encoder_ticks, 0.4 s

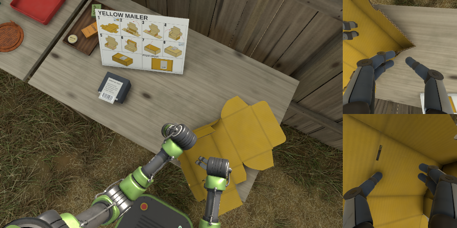R joints -19 6 90 -17 -103 -64, 492 -67 887, 9 37 -93, 15 91 38, 78, tips 0 -47 145, 12 48 147, -12 47 147. L joints -18 12 94 -34 -106 -80, 541 117 955, 12 -15 -98, 3 99 -14, 23, tips 0 21 145, 12 -18 147, -12 -20 147. Torso joints 749. Base. Camera 325 33 2179, 23 12 -96, 48 -88 0
1834,2119,3071,1857,878,1319,78,0,-47,145,12,48,147,-12,47,147,1841,2179,3116,1664,841,1139,23,0,21,145,12,-18,147,-12,-20,147,749,0,0,2048

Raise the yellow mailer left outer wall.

1839,2114,3072,1871,887,1318,81,0,-51,146,12,48,147,-12,48,147,1834,2190,3099,1650,837,1142,25,0,21,146,12,-21,147,-12,-20,147,748,0,0,2048
